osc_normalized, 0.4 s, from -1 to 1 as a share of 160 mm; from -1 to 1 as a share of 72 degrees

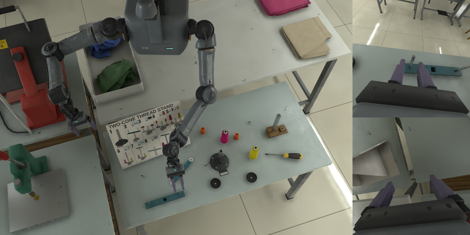R 484 -388 174, 17 28 -94, 27 -94 -23, 94. L 755 136 67, 75 22 -62, 28 -96 0, 34. Base. Camera 1384 242 1899, -50 -7 -86, -6 100 -4

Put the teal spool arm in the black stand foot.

[0.000, 0.000, 0.000, 0.000, 0.000, 0.000, -1.00, 0.092, 0.032, -0.109, 0.000, 0.000, 0.000, 0.28, 0.000, 0.000, 0.000]
